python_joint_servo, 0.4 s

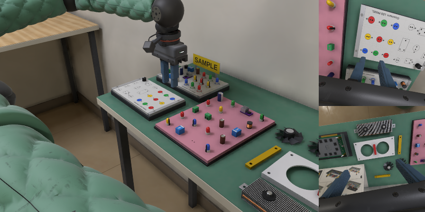R joints 62 87 -36 111 -82 115 -154, 560 -625 246, 0 0 -100, 0 100 0, 110. L joints 93 20 -89 111 93 -91 85, 626 -112 58, 0 1 -100, 10 99 1, 31. Torso joints 483. Base. Camera 47 -723 459, 57 65 -50, 73 -68 -5
right.servo_j([1.091, 1.513, -0.624, 1.940, -1.423, 2.012, -2.695])
right.gripper.move(0.110)
left.servo_j([1.619, 0.346, -1.559, 1.936, 1.617, -1.582, 1.490])
left.gripper.move(0.031)
torso.move(0.483)
base.move(0.000, 0.000, 0.000)

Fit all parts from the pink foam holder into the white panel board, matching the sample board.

right.servo_j([1.090, 1.514, -0.624, 1.943, -1.422, 2.009, -2.693])
left.servo_j([1.607, 0.133, -1.563, 1.789, 1.599, -1.572, 1.555])
torso.move(0.486)
